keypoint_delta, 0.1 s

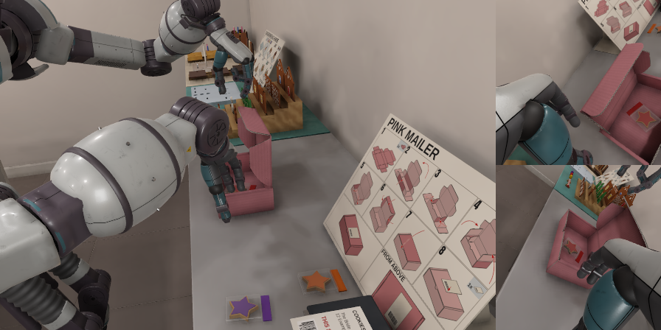R -80 457 751, 15 99 -1, 12 0 99, 98, tips 22 -1 153, 30 117 155, 6 117 155. L -69 314 1116, -16 99 5, -93 -16 32, 26, tips 22 -26 153, 22 -90 155, 8 -54 93. Base. Camera 571, -4 45 89, 100 9 0

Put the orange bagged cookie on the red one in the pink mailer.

R546501461498502505483502498t500500500i500500500m500500500 L501501500504500499496499502t500500500i500500500m500499500 B500500500
